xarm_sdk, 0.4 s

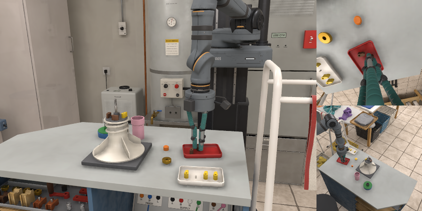R 467 -71 24, 0 0 -100, -86 -51 0, 13. Camera 1385 13 436, -93 -23 -28, -24 97 -2
arm.set_servo_cartesian([467.5, -71.1, 24.0, 179.9, -0.1, -59.1])
arm.set_gripper_position(88)

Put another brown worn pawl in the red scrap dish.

arm.set_servo_cartesian([467.0, -70.9, 22.9, 180.0, -0.2, -59.6])
arm.set_gripper_position(162)
